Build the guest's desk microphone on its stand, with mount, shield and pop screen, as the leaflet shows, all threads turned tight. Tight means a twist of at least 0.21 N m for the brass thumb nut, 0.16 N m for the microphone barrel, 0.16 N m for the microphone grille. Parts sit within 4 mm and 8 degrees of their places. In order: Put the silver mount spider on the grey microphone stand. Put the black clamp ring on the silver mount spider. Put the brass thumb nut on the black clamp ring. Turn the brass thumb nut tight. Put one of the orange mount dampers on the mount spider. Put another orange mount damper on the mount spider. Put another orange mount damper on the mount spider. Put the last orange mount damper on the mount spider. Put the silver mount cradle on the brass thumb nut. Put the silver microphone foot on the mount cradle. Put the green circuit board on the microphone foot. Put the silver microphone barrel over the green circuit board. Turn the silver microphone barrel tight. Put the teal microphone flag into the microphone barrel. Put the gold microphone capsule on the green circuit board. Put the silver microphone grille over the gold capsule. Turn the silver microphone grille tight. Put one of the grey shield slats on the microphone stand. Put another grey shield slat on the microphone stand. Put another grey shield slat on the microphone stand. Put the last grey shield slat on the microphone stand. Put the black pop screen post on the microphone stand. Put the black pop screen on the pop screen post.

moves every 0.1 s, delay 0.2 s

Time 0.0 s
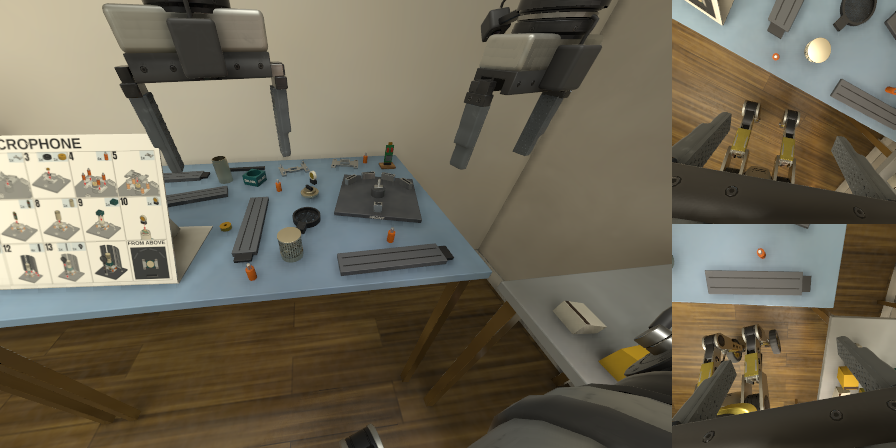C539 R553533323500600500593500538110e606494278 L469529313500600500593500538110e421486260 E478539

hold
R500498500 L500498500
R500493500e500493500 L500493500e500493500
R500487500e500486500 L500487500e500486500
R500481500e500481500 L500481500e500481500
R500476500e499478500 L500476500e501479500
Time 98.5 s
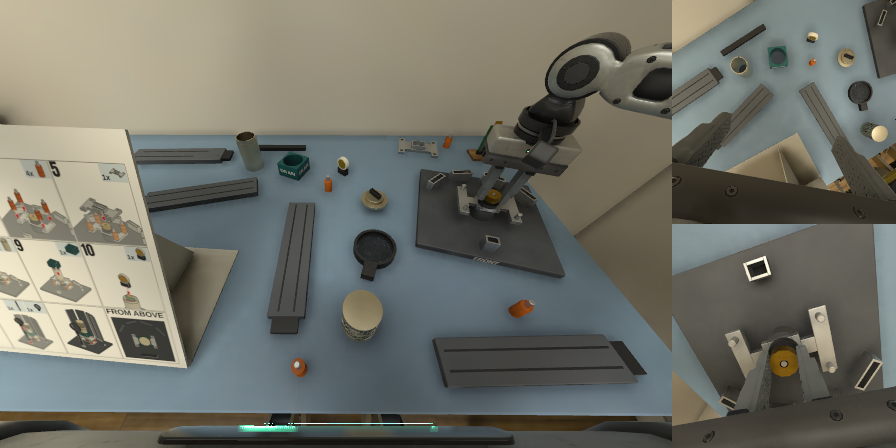C550 R575578329500600500408500538027e617520271 L450505336518597518570500429110e402487276 E500550

R501500500500556500500
R501500500500557500500e500497499
R501500500500557500500
R501500500500557500500
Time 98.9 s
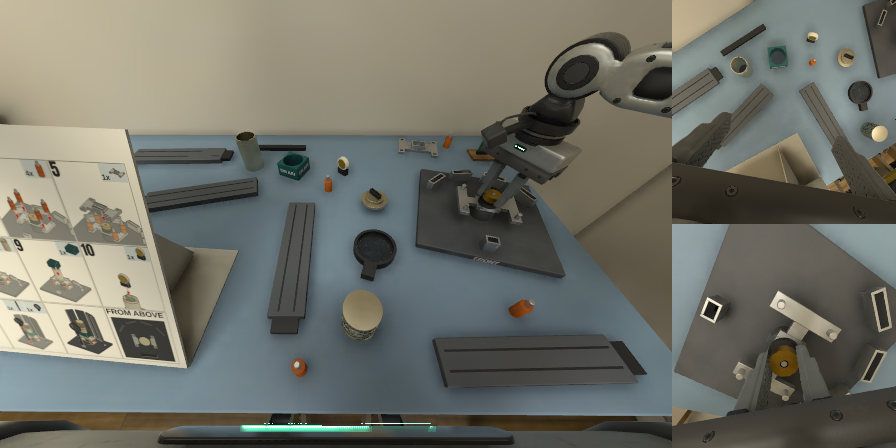C550 R575578329500600500462500593027e617519271 L450505336518597518570500429110e402487276 E500550

R501500500500557500500
R501501499500557500500e500497499
R501501499500556500500
R501501499500556499500
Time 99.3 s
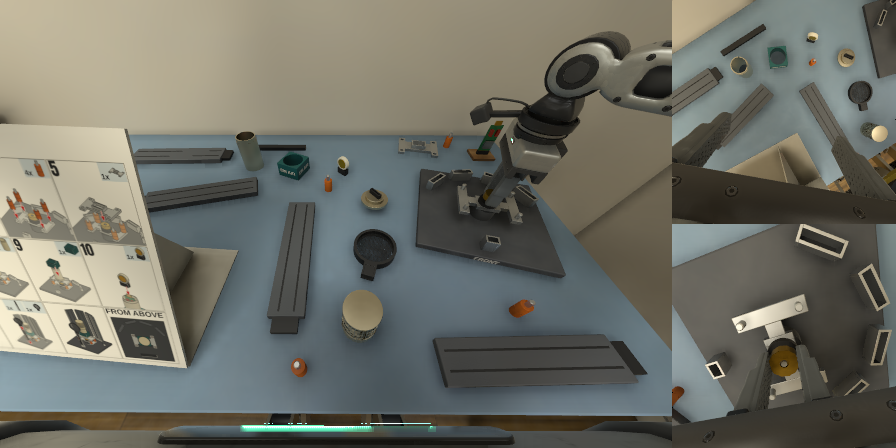C550 R575578329500600500545500589027e617519271 L450505336518597518570500429110e402487276 E500550

R501501499500557500500e500497499
R500501499500553500500
R500501499500543500500
R500500499499533500500
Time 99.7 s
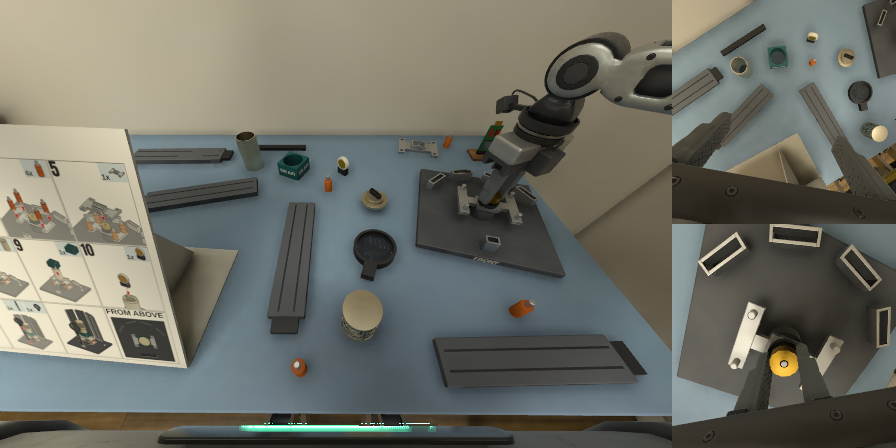C550 R575578329500600500597500526027e617517271 L450505336518597518570500429110e402487276 E500550

R500500499499524500500
R500500499500519500500
R500500499500517500500
R500500499500515500500
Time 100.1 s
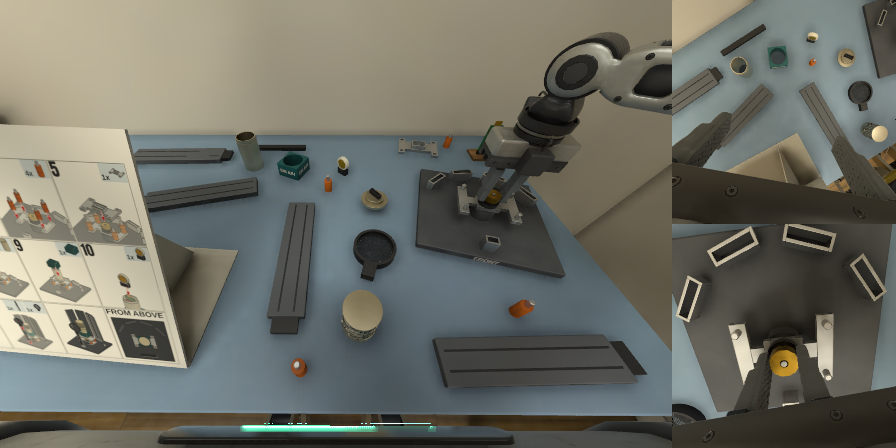C550 R575578329500600500598500481027e617517271 L450505336518597518570500429110e402487276 E500550

R500500499500511500500
R500500499500508500500
R500500499500507500500
R500500499500506500500e499496500
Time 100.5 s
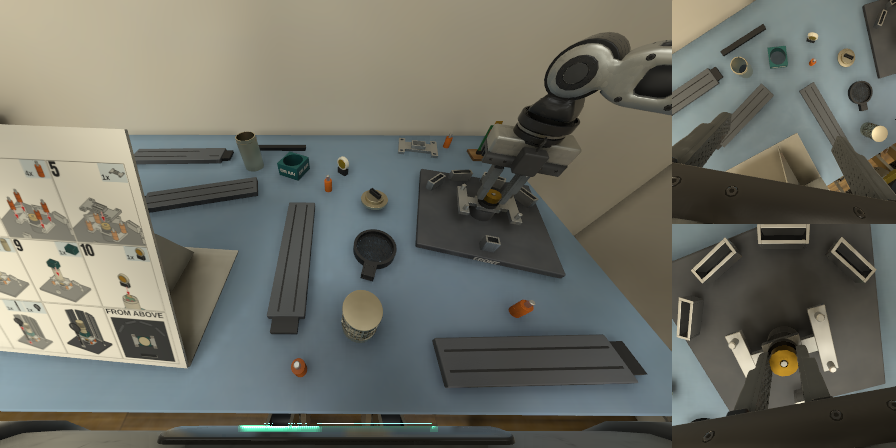C550 R575578329500600500593500464027e617517271 L450505336518597518570500429110e402487276 E500550

R500500499499506500500
R500500499499506500500
R500500500500498500500
hold
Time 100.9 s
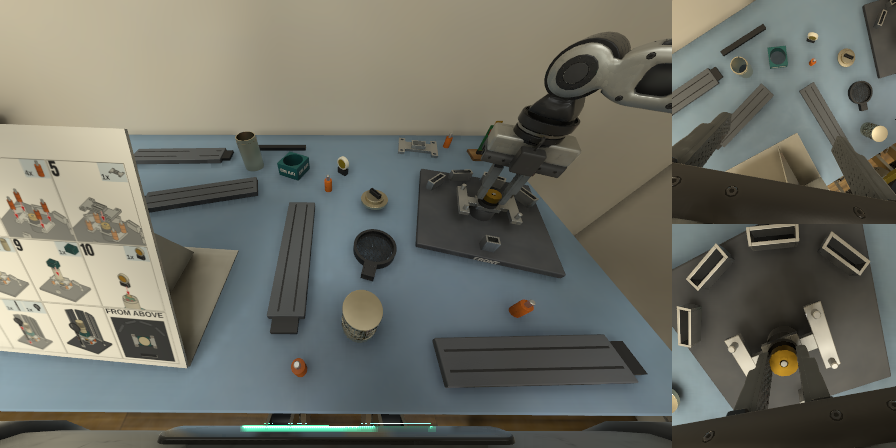C550 R575578329500600500590500456027e617516271 L450505336518597518570500429110e402487276 E500550

hold
hold
hold
R500500500500505500500
R500500500500511500500
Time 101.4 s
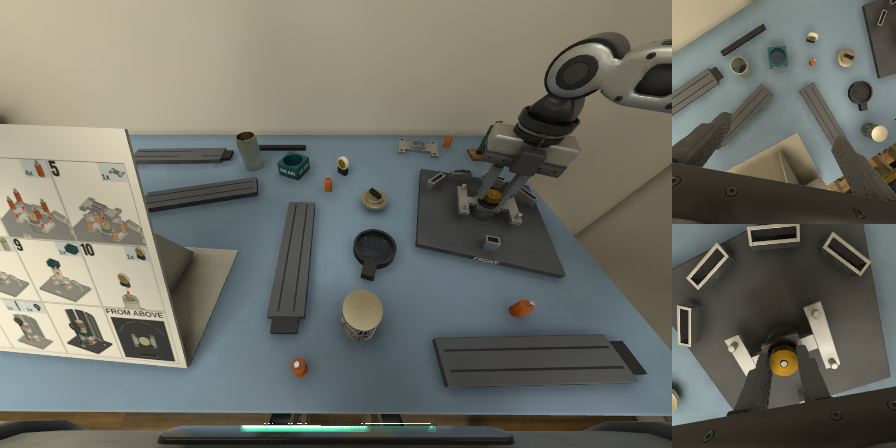C550 R575578329500600500591500458027e617516271 L450505336518597518570500429110e402487276 E500550

R500500500500515500500
R500500500500517500500
R500500500500516500500
R500500500500514500500
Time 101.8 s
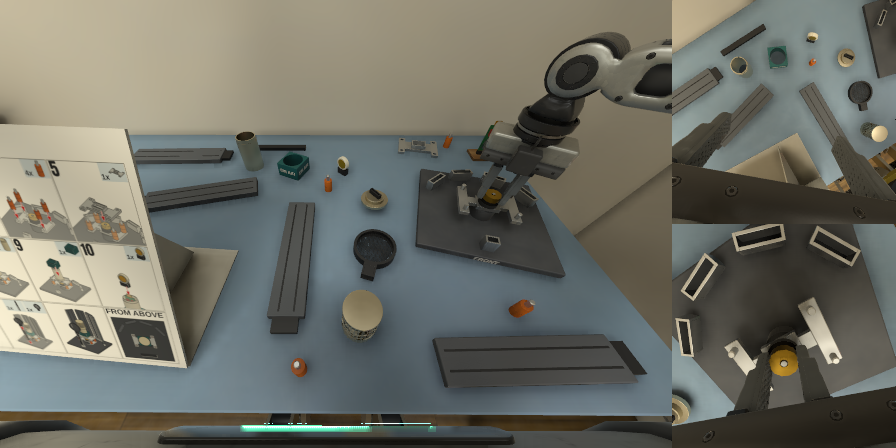C550 R575578329500600500583500445027e617516271 L450505336518597518570500429110e402487276 E500550

R500500500500512500500
R500500500500510500500
R500500500500507500500
hold
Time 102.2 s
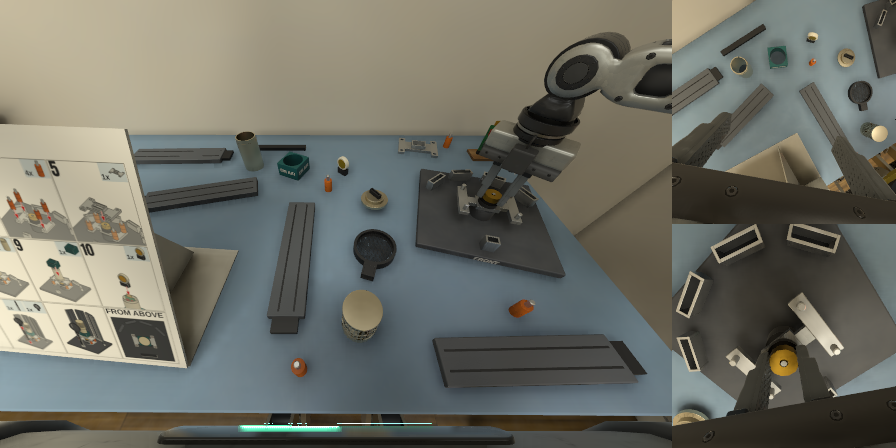C550 R575578329500600500572500431027e617517271 L450505336518597518570500429110e402487276 E500550

hold
R500500500500502500517
hold
hold
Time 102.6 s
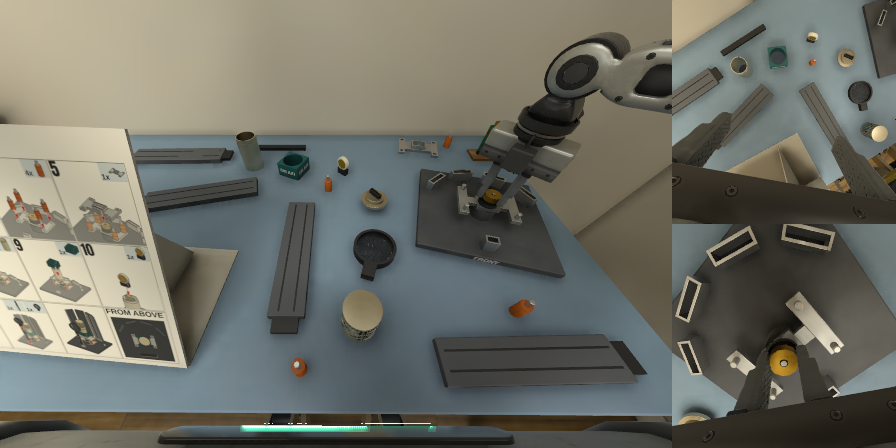C550 R575578329500600500570500429027e617517271 L450505336518597518570500429110e402487276 E500550

hold
R500499500
R500495500
R499491500500499500500
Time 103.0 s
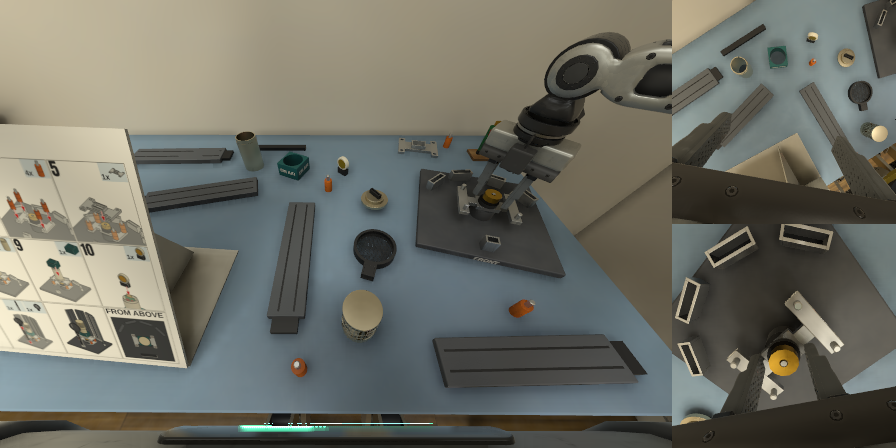C550 R575578329500600500569500428044e617517271 L450505336518597518570500429110e402487276 E500550

R495486496500493500500
R488482491499485500500
R478484483497474501500e497490501
R469488476496463502500
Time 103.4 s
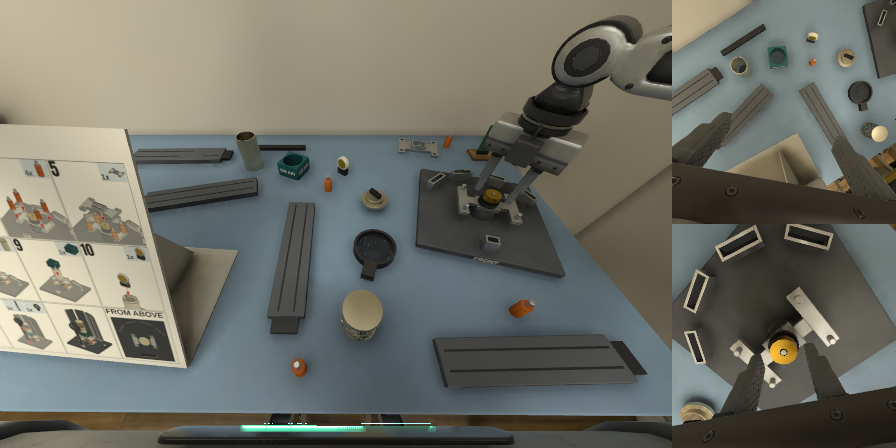C550 R573573328500600500574500433044e617516270 L450505336518597518570500429110e402487276 E500550

R464490472496457503500
R462492471496455504497
R462493470496454505500
R462494470496454506500e488494513
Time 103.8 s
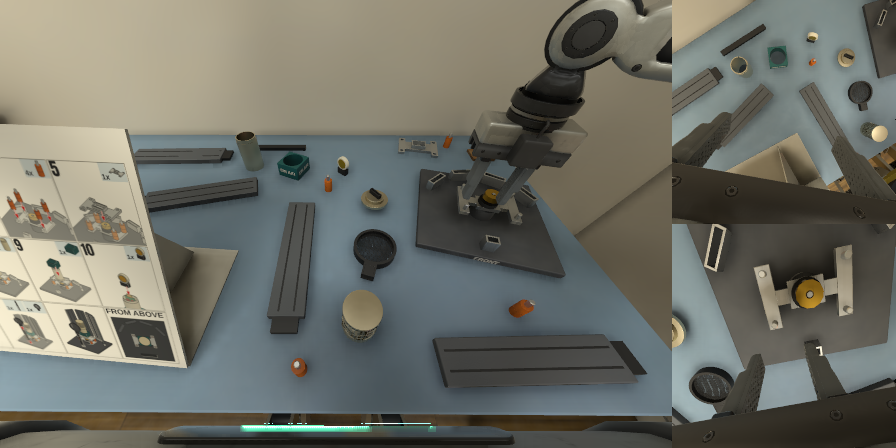C550 R560568317498600494599501483044e615512272 L450505336518597518570500429110e402487276 E500550

R462496471496454507500e486494515
R461498471497454507500e485497517
R461500470497455508500e483500519
R462500470497455509500e481501520
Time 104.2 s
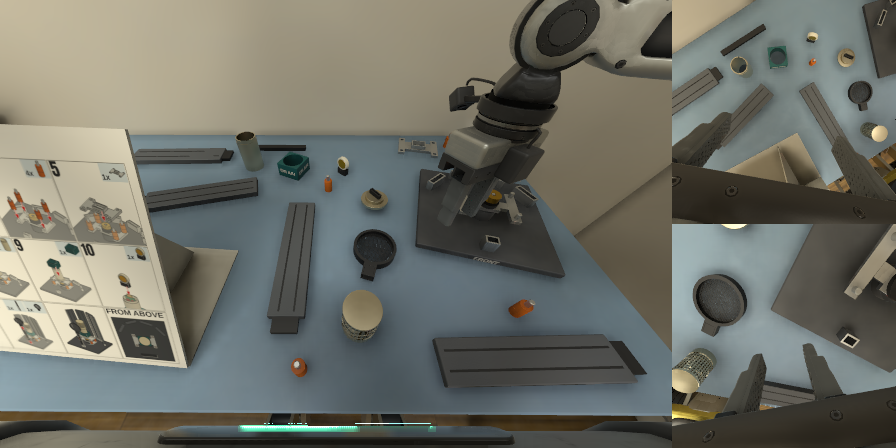C550 R543565305496599487586510551041e610510278 L450505336518597518570500429110e402487276 E500550

R462500471497455510500e478502521
R462501471497455511500e475504522
R462502471498455512500e471507523
R462503470498455513500e469509523
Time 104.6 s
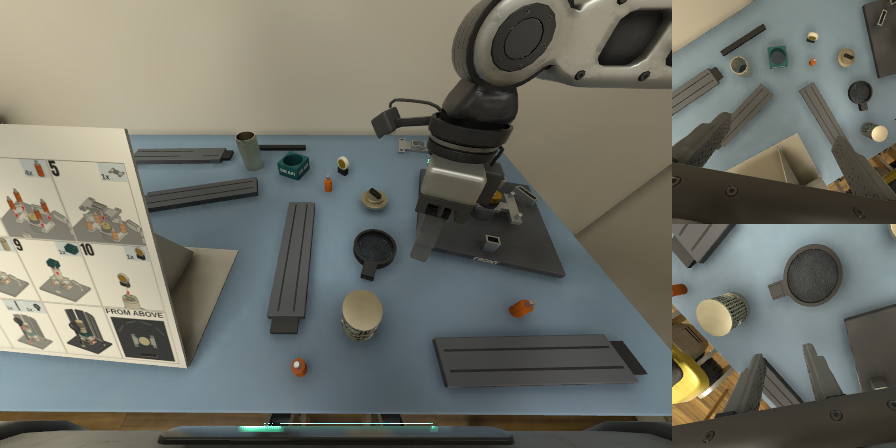C550 R526565291495598480532521592041e601510287 L450505336518597518570500429110e402487276 E500550

R462507470498456513500e466512523
R462510471499456514500e463517522
R462513471499456515500e461520520
R462515471499456515500e459522518
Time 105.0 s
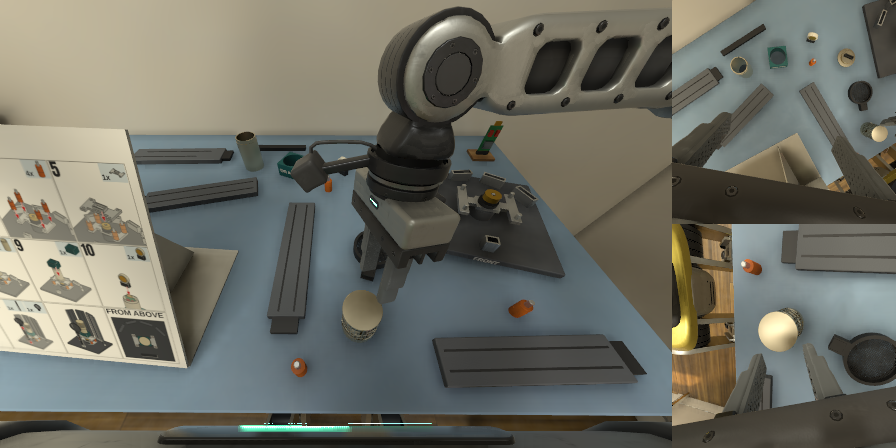C550 R510568278493596473463523590041e588514297 L450505336518597518570500429110e402487276 E500550

R463515472499458516500e460523514
R466514474500463515500
R475511480500472512500
R484506488500482508500
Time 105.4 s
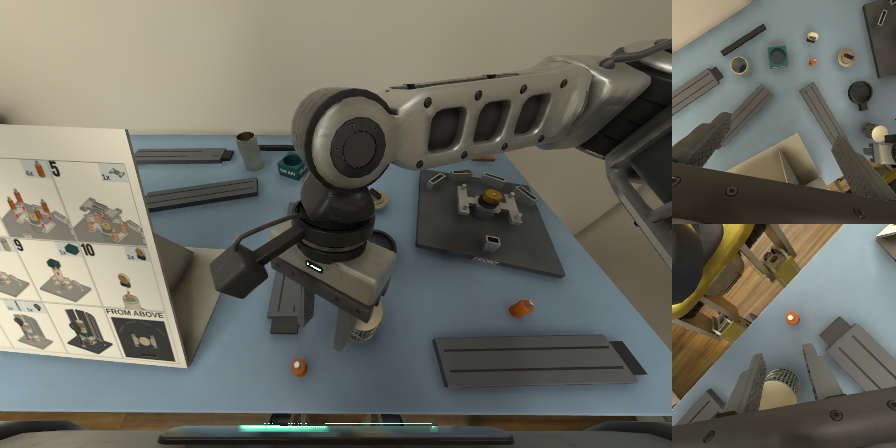C550 R493574266491594466412509547041e569523305 L450505336518597518570500429110e402487276 E500550

R493503495500492504500
R498501498500498501500
hold
R501500501500500500500
